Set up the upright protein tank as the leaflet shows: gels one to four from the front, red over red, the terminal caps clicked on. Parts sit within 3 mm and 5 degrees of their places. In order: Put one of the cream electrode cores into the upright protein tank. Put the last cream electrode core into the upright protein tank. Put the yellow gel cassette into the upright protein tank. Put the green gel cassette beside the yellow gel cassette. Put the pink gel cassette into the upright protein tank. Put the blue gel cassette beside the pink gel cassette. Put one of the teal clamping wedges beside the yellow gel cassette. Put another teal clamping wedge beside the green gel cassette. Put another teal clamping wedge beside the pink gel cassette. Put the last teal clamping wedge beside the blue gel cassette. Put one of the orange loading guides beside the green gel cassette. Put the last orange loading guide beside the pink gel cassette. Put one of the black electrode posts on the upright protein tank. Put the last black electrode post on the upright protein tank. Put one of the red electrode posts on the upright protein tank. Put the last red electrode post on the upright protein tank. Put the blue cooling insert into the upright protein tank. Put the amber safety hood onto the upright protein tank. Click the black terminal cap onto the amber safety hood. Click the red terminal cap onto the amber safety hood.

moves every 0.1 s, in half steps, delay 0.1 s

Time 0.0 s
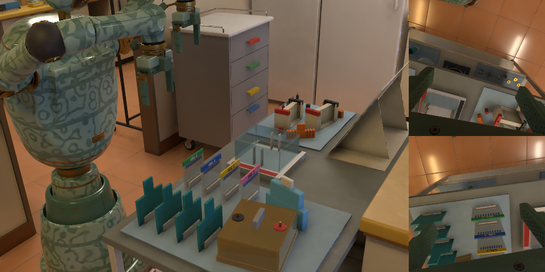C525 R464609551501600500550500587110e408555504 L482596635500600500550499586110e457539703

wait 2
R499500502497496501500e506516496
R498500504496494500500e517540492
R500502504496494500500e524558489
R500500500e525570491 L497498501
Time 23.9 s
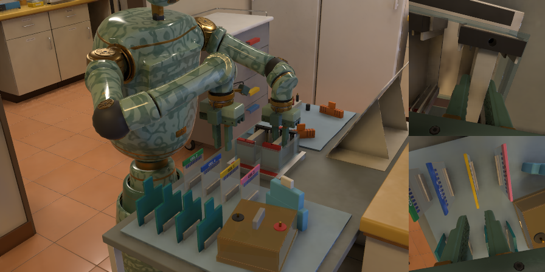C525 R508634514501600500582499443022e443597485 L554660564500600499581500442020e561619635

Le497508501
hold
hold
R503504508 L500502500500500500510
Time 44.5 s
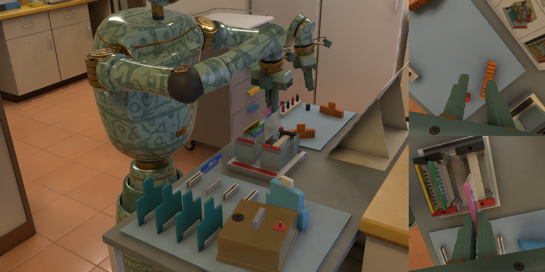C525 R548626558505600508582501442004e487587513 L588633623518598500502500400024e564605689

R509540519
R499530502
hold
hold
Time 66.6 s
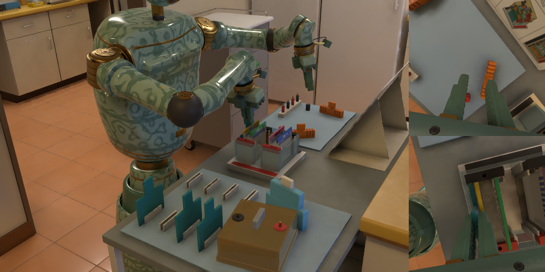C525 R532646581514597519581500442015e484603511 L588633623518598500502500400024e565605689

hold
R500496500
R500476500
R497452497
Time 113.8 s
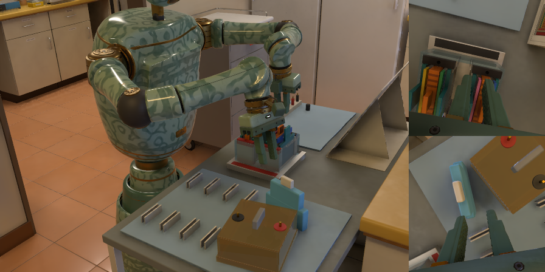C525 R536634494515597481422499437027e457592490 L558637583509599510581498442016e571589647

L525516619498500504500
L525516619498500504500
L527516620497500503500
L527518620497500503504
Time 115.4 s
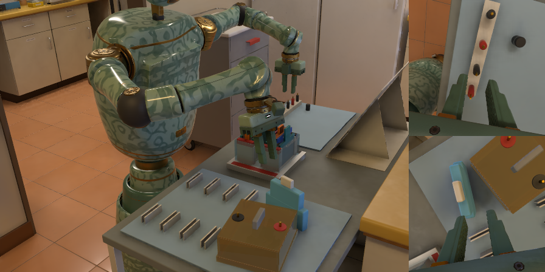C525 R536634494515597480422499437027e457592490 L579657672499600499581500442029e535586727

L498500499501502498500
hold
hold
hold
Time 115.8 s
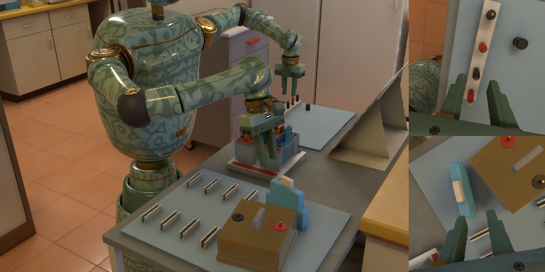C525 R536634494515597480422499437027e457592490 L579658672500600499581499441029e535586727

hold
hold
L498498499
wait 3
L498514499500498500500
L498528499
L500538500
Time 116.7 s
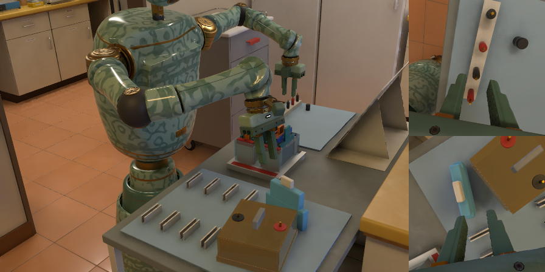C525 R536634494515597480422499437027e457592490 L579659672500600499581499442029e535586727

L500540500
L498538499
L498532499
L499520502
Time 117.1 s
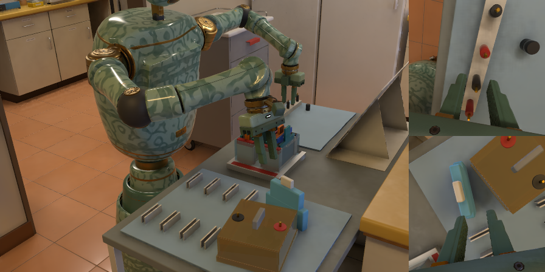C525 R536634494515597480422499437027e457592490 L579668672500600499581500442029e538588725

L499506502500500500471
hold
hold
hold
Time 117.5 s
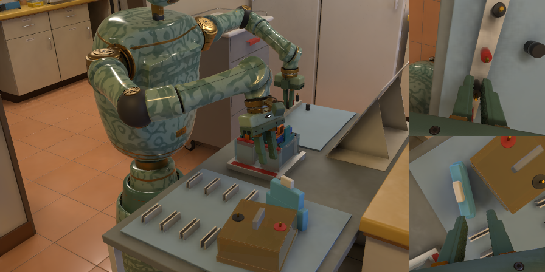C525 R536634494515597480422499437027e457592490 L579670672500600499582500442011e538588725

L500494500
L500474500
L497450497
L492428483
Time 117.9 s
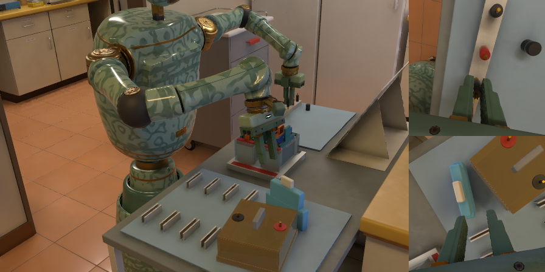C525 R536634494515597480422499437027e457592490 L579666672500600499581499442011e537587725

L484420465
L474432439
L463452413
L457468397
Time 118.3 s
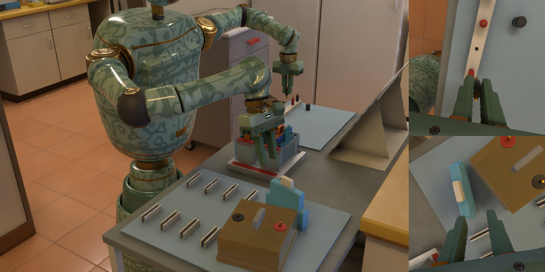C525 R535634494515597480422499437027e457592490 L575651662501600500581499442011e537586725

L453476391
L451478390e572532429
L451478390e573524416
L453478391
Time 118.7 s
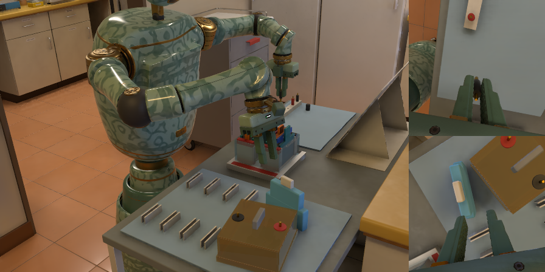C525 R536634494515597480422499437027e457592490 L565646640500600500581500442011e551593713

L451480390
L451478390
L452478393
L452478393
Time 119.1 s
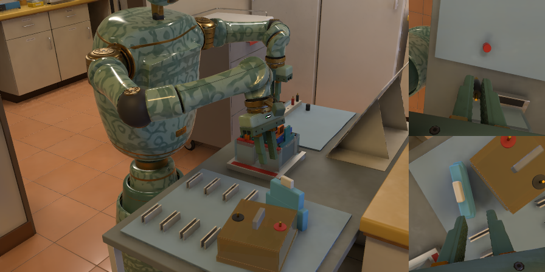C525 R536634494515597480422499437027e457592490 L555642617500600500581500442011e566596690

L452480394
L456494401
L463512414
L476530449
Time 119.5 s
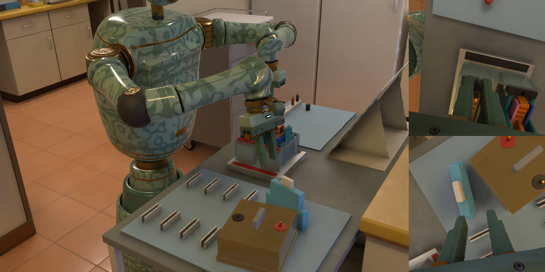C525 R536634494515597480422499437027e457592490 L546639595500600501581500442011e572594664

L491540481
R499498502 L498530499
hold
L499500502498500499500
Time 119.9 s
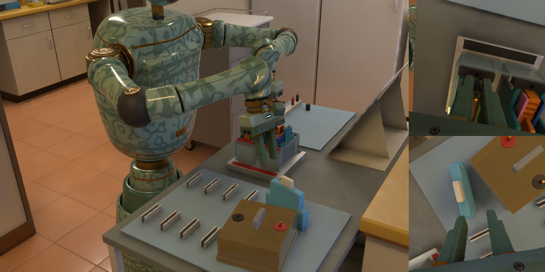C525 R536634494515597480422499437027e457592490 L544646591500600500581500442011e571598657

hold
hold
L500500500
hold
L500502500
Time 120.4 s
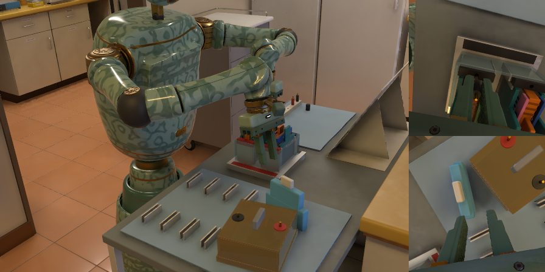C525 R536634494515597480422499437027e457592490 L544646590500600499581499442011e571599657

L499506502
L499508502
L499508502
L500506500
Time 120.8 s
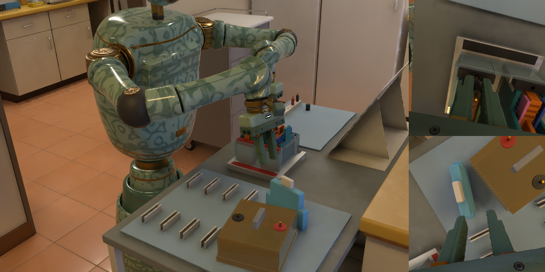C525 R536634494515597480422499437027e457592490 L544647591500600499581499442011e571599657

L500508500
hold
hold
hold
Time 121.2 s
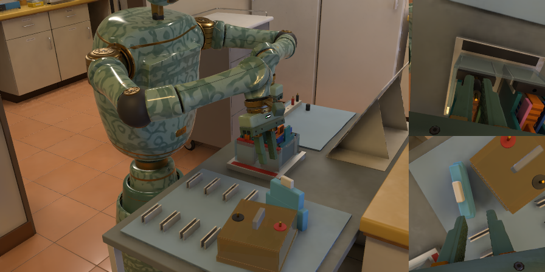C525 R536634494515597480422499437027e457592490 L544649590500600499581499442011e571601657

L500510500
L500518500
L499516502
L497506501500500500510
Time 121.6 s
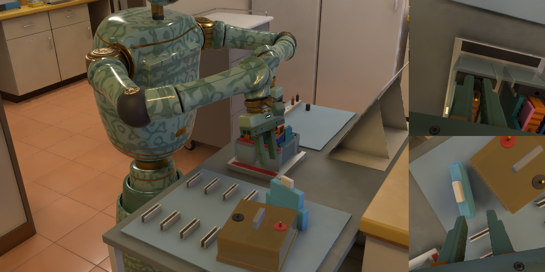C525 R536634494515597480422499437027e457592490 L544651590500600499581499442011e571602657

L497502501500500500509
hold
hold
hold
hold
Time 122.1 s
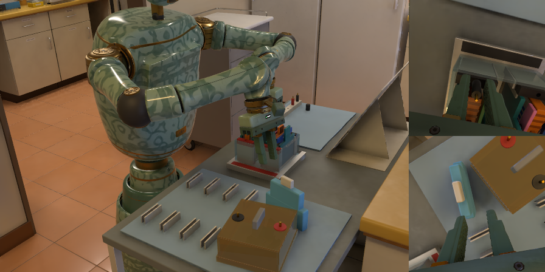C525 R536634494515597480422499437027e457592490 L544652591500600499581499442020e570603658

L500494500
L500472500
L501448503e505470498
L506434516
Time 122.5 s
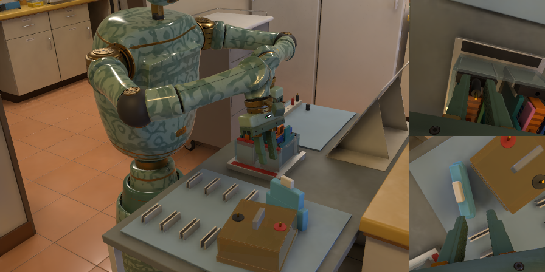C525 R536634494515597480422499437027e457592490 L544649590500600499581499442020e571601657

L514434534
L532460568
L547494598502500501503
L553512614
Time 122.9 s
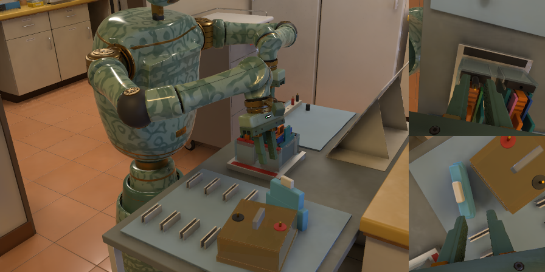C525 R535634494515597481422499437027e457592490 L547638598501600499581499442020e572593666

L555514615
L554514617
L554514617
L554516617
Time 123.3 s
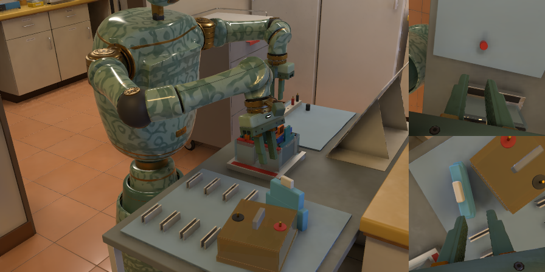C525 R536634494515597480422499437027e457592490 L559640622500600499581499442023e564595693

L554516617500500500503
L554514617
L554512617
L553514614
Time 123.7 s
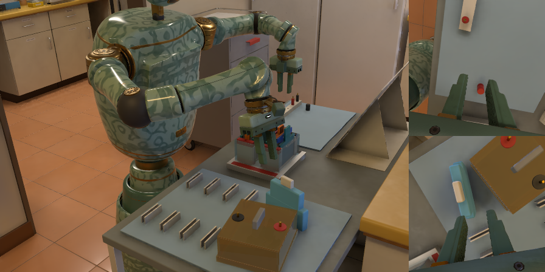C525 R536634494515597480422499437027e457592490 L571643646500600498581499442026e549591715

L553514614
L553512616
L552514613
L549520610503500499503
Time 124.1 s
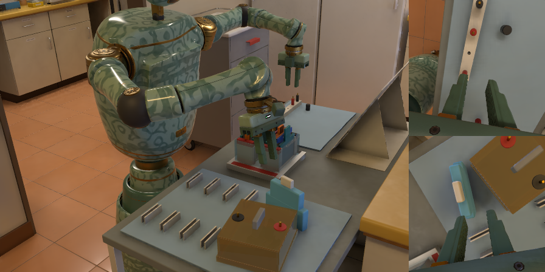C525 R536634494515597480422499437027e457592490 L584647673500600498581499442026e535585727

L545530598
L531544565
L513552530
L502536505501502498500
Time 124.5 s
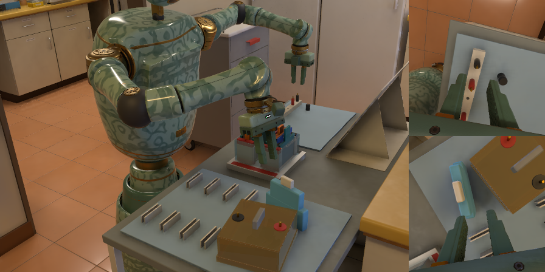C525 R536634494515597480422499437027e457592490 L592655690500600499582500442029e533584728

hold
hold
hold
L501514498
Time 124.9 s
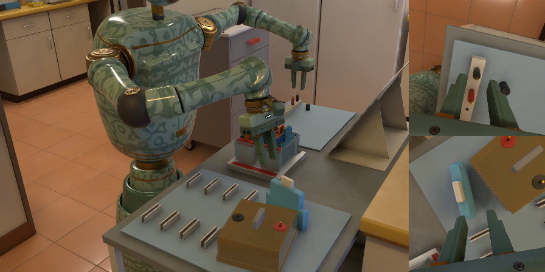C525 R535634494515597480422499437027e457592490 L592658690500600499581499441029e533584728

L501528498498498499500
L498536499
L498538499
L500538500
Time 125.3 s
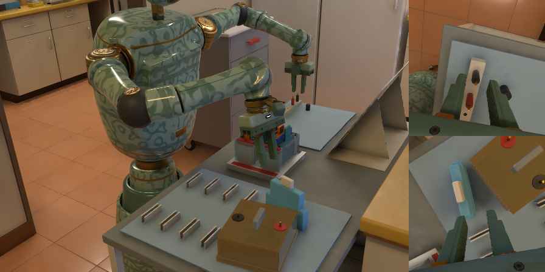C525 R536634494515597480422499437027e457592490 L592663690500600499582499442029e534585727

L500534500
L500520500
L498506499500500500471
hold
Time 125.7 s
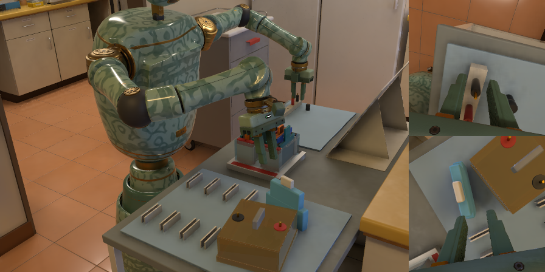C525 R536634494515597480422499437027e457592490 L593670690500600498582499442029e536587726

hold
hold
L500494500
L500474500
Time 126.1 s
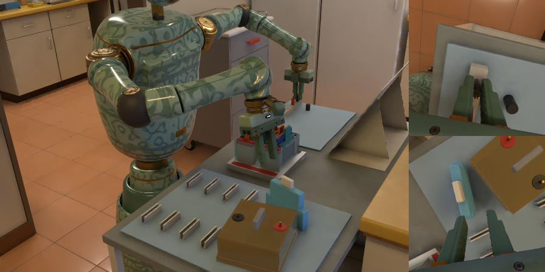C525 R536634494515597480422499437027e457592490 L592670690500600499582499442011e536587726

L499450497e485498511
L494426482
L490418463
L482434431502502501500
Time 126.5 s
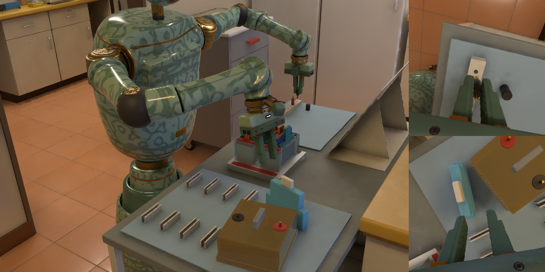C525 R536634494515597480422499437027e457592490 L592660688501600498582498442011e534586728

L476456403
L472474388
L470482383
L468484382
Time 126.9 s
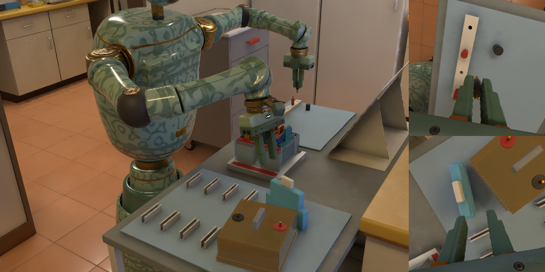C525 R536634494515597480422499437027e457592490 L586649667501600500581499441011e542589722

L468482382
L470482383
L470484383
L470484383e562514416
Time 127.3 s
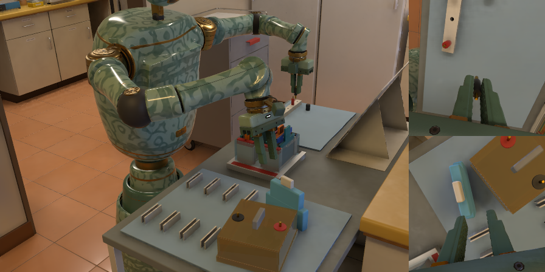C525 R536634494515597480422499437027e457592490 L581646645501600500581499441011e552593712

L467482384
L469482384
L469484384
L469484384
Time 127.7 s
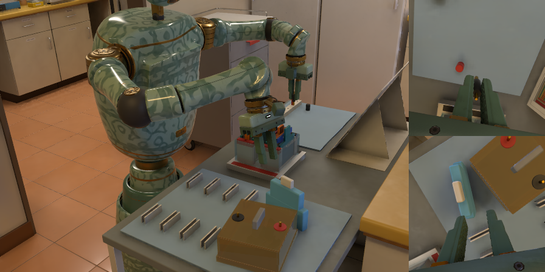C525 R536634494515597480422499437027e457592490 L574643621501600500581500441011e565596692

L467482384
L467482384
L468484386
L471498394
